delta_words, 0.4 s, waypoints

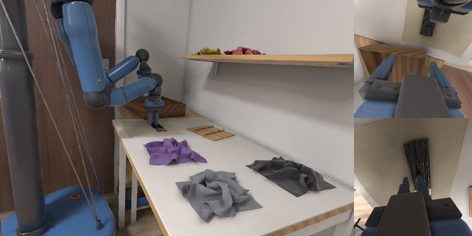R -102 312 1050, 0 100 0, 91 0 42, 24. L -140 188 1193, 23 97 11, -88 26 -41, 94. Base. Camera 336, 2 25 97, 100 -8 0

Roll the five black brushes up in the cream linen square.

R right 4 up 16 near 2 tipaway 0 L right 16 down 5 near 9 close 40
